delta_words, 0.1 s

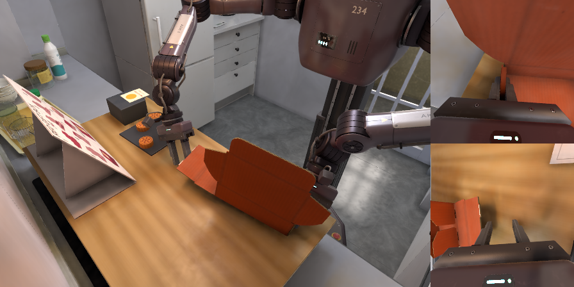R -107 584 624, 20 87 -46, -79 42 45, 44. L 194 592 409, -41 80 -44, -86 -18 48, 9. Camera 711, 0 64 77, 100 1 0

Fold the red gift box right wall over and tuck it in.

R right 21 up 23 near 11 tipnear 2 tipright 4 open 1 L left 3 down 2 away 1 tipnear 2 tipright 4 close 9
